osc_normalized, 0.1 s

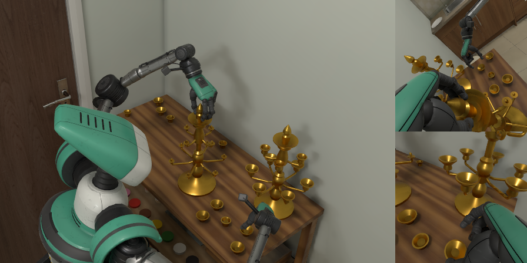R 535 -121 78, -22 45 -86, 88 48 3, 38, tips 15 11 125, 15 83 125, 6 44 74, -10 40 66, -21 39 60. L 490 186 333, 0 1 -100, -28 96 0, 30, tips 15 -24 124, 24 -69 125, 6 -69 125, -9 -40 63, -21 -39 58. Base. Camera -166 -1066 1336, 36 71 -61, 90 -44 4

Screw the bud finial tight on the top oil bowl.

[0.000, 0.000, 0.000, 0.000, 0.000, 0.000, 0.22, 0.000, 0.000, 0.000, 0.000, 0.000, 0.000, 0.000, 0.000, 0.000, 0.000, 0.000, 0.000, 0.000, 0.000, 0.000, -0.003, 0.000, -0.001, -0.001, -0.011, 0.326, 0.38, 0.000, 0.000, 0.000, 0.000, 0.000, 0.000, 0.000, 0.000, 0.000, 0.000, 0.000, 0.000, -0.001, 0.003, 0.007, 0.000, 0.000, 0.000]
